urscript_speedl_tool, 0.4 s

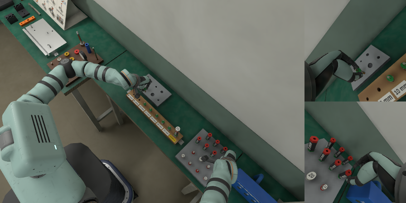R 310 933 189, 0 100 0, 72 0 69, 19, tips 13 17 104, 13 61 105, 5 37 63. L -41 944 559, 1 100 1, -73 1 -68, 4, tips 13 -26 104, 14 -49 105, 6 -37 53. Base. Camera 1836, 0 89 45, 100 0 0

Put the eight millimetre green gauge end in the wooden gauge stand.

speedl(in_tool([0.000, 0.000, 0.000, 0.00, 0.00, 0.00]), a=5) # right
rq_move(195) # right
set_thumb([0.000, 0.000, 0.000]) # right
set_index([0.000, 0.000, 0.000]) # right
set_middle([0.000, 0.000, 0.000]) # right
speedl(in_tool([-0.001, 0.099, 0.060, 0.00, 0.00, 0.00]), a=5) # left
rq_move(255) # left
set_thumb([0.000, 0.000, 0.000]) # left
set_index([0.000, 0.000, 0.000]) # left
set_middle([0.000, 0.000, 0.000]) # left
set_base([0.000, 0.000, 0.000])
